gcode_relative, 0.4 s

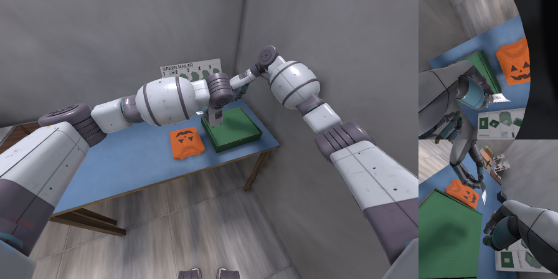R 876 -140 996, 23 7 -97, -8 100 5, 6, tips 21 45 153, 30 72 155, 6 71 154. L 735 17 1004, 82 36 -45, 29 42 86, 0, tips 22 -49 153, 30 -63 154, 6 -64 153. Base. Head 0 50. Camera 183 0 1457, 64 0 -77, 0 -100 0

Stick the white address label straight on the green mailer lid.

T1 G91 G1 X0.0 Y0.0 Z0.0 A0.0 B0.0 C0.0 S6.2
T2 G91 G1 X7.9 Y-51.9 Z-8.5 A-0.8 B0.4 C0.6 S0.0
